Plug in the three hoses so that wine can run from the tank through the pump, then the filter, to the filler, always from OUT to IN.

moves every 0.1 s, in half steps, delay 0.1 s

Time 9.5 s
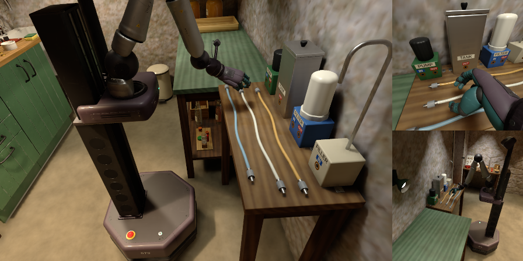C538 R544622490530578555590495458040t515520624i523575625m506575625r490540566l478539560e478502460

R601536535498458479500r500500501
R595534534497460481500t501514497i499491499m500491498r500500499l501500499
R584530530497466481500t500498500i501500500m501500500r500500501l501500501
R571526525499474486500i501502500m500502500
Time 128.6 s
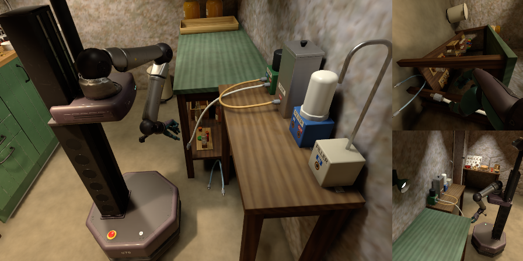C538 R460702498565576509489498599041t515519625i523574626m506575625r490540566l478539560e453596518

R508534499e513522484
R506520499e515512485
hold
R500504500
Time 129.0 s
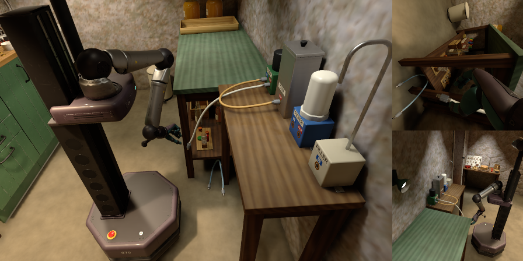C538 R462708498565576509489498599041t515519625i523574626m506575625r490540566l478539560e455598516

hold
hold
hold
R508516499e515508485
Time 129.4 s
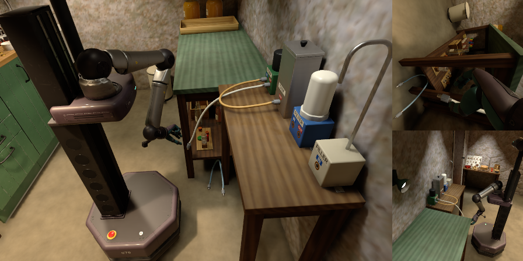C538 R462708499565576509489498599041t515519625i523574626m506575625r490540566l478539560e455599516

R518534501e533516465
R528548501e546520452
R532550502e546520448
R534544502e536516458
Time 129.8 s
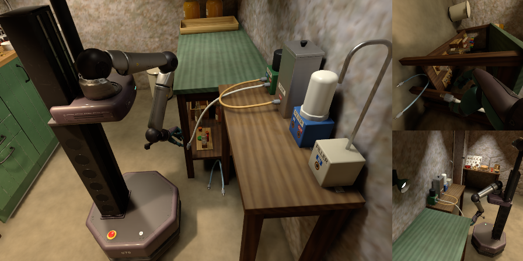C538 R465714499565576509489498599041t515519625i523574626m506575625r490540566l478539560e461601510

R534534502
R528524503
R522516502
R514508501
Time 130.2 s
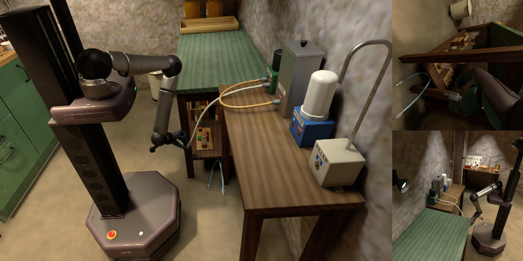C538 R470719500565576509489498599041t515519625i523574626m506575625r490540566l478539560e464603506

R508504499
hold
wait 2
Rt500506500i500494500m500495500
hold
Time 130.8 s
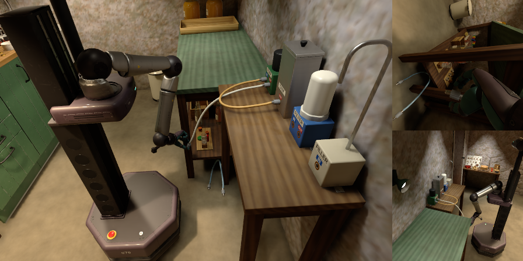C538 R471720500565576509489498599040t515519625i523574626m506574625r490540566l478539560e464603506

Rt500506500i500494500m500495500
Rt500505500i500494500m500495500
Rt500505500i500494500m500495500
Rt500505500i500494500m500495500
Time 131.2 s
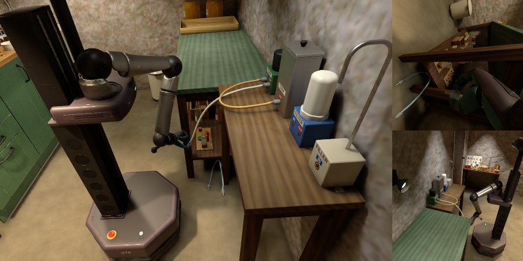C538 R471720500565576509489498599025t515526625i523566626m506567625r490540566l478539560e464603506

Rt500505500i500494500m500495500
Rt500505500i500494500m500495500
Rt500501500i500493500m500498500
Rt500503499i500498499
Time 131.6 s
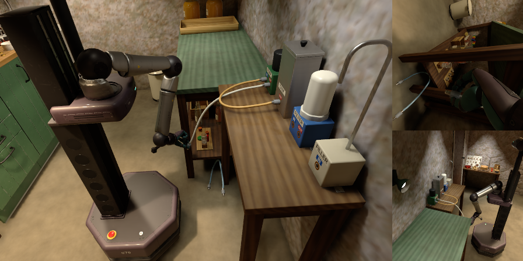C538 R471720500565576509489498599016t515530625i524559626m506563626r490540566l478539560e464603506

Rt501516495i499494497m500494497r500500498l500500499
Rt503528489i498488494m499487494r500500497l501500497
Rt503528489i498487495m499486494r500500497
Rt503520490i498489495m499490495r500500497l501501497
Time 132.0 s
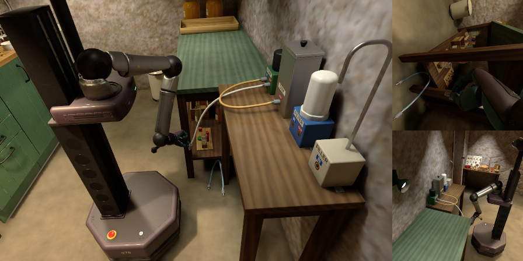C538 R471720500565576509489498599000t515546620i523552623m506554622r490540564l479539558e464603506

Rt500492505i500500502m501502504r500500503l500500503
Rt500493505i500499502m501502504l500500503
Rt500496503i500498501m501501503r500500503
Rt500501501m500496501
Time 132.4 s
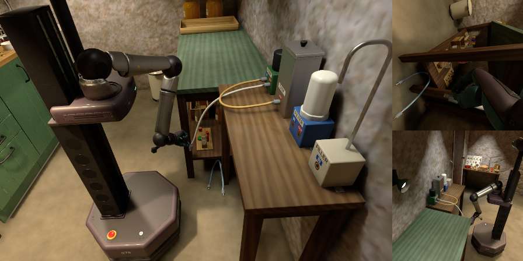C538 R471720500565576509489498599000t515541624i524553626m506554625r490540566l479539559e464603506

Rt501513495i498493497m499494497r500500499l500500499
Rt503525489i496487495m499489494r500500497l500500497
Rt504532482i495483492m499485490l501500497
Rt504530484m499486492r500500497
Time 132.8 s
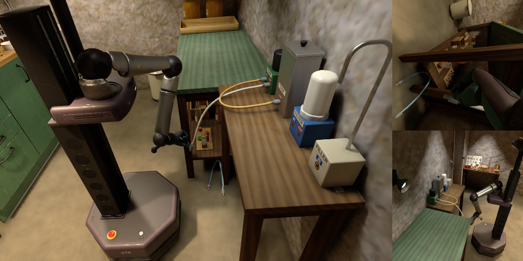C538 R471720500565576509489498599000t515546623i524550625m506551624r490540564l478539557e464603506

Rr500500497l501501498
Rt505527485r500500497l501500498
Rr500500497l500500498
Rm499487492l500500498
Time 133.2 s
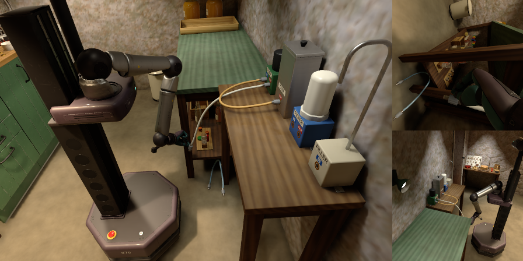C538 R471720500565576509489498599000t514547623i523550625m506550624r490540560l479540554e464603506

R496498501498506500500t504518490i498490495m500493495r500500499l500501500
R493496505494514499500t501495499i501508500m500509500r500500503l500500502
R490494508492522499500t500475501i502520502m500522502r500500504l500499506
R488494508490526498500t500471501i502521501m500523502l500499505
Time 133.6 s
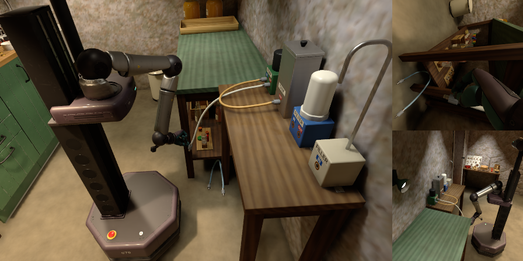C538 R471720500565576503495500600002t515542622i524558626m506559624r490540562l479539556e464602506

R488494510490528498500t500476502i501517500m499516502r500500502
R488494510490528498500r500500502
R488494510492526501500t500497501m500501500
R488494508492526501500
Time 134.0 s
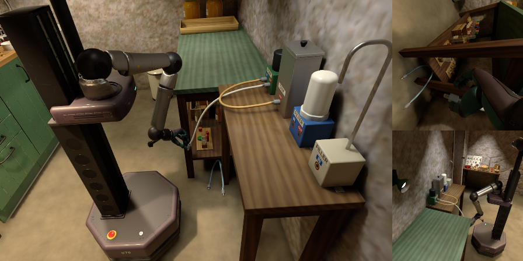C538 R469719501565575489510506599042t515518624i525575626m506575626r490540565l478539559e464599508

R488494510492526499500t500501500i499500500r500501501
R490494510490528498500
R490494510490528498500t500501500m500500499
R490494508490526498500
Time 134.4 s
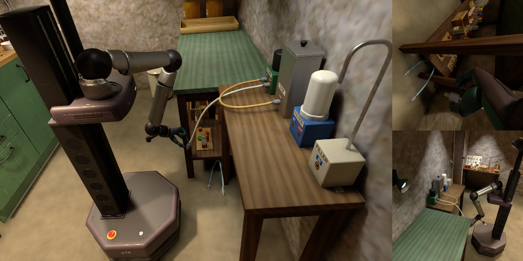C538 R468718502563574476525510596041t515519624i524575626m506575626r490540566l479539559e464597509

R491494506492520499500
hold
hold
hold
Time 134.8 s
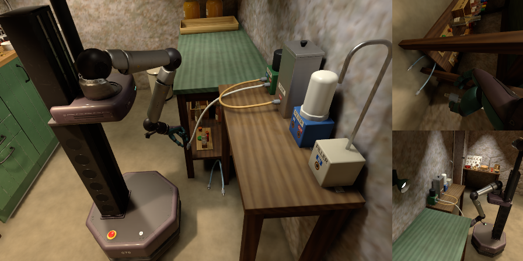C538 R466717503561572468533513593041t515519624i524575626m506575625r490540566l479539559e464596509

hold
R505502493506486501500
R511504486510472500500
R514506480514460501500
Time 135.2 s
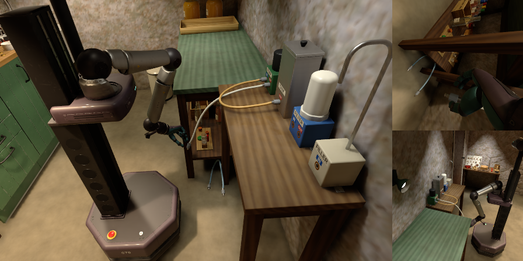C538 R467718503563573473528512595041t515519624i524575626m506575625r490540566l479539559e464596509

R516508481514456501500
R516508481516454501500
R517508483516456501500
R517508485514462503500
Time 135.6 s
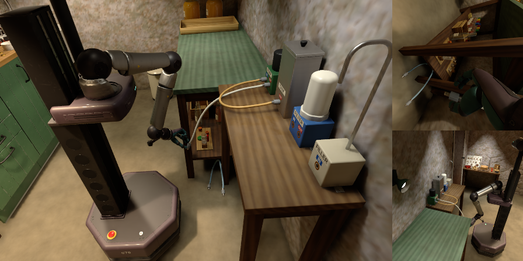C538 R470719501566575495504503600041t515519624i524575626m506575625r490540566l479539559e464600507

R516508489510470502500
R512504492506480501500
R507502495
hold
